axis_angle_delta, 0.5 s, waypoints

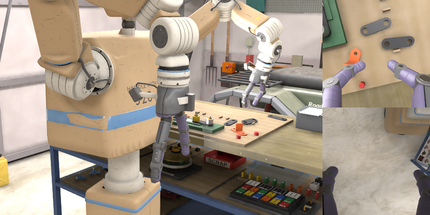R 309 -355 188, 0 0 -100, 0 100 0, 126, tips 0 -74 146, 0 74 147. L 281 516 115, -28 12 -95, 46 89 -2, 37, tips 0 27 146, 0 -26 146. Base. Camera 583 -1025 469, -39 89 -24, 91 41 1

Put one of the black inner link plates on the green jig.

right position: 0.0 0.0 0.0
left position: 0.0 0.0 0.0; gripper: 3.7; thumb: 0.0 0.0 0.0; index: 0.0 0.0 0.0
base: 6.5 1.3 0.0
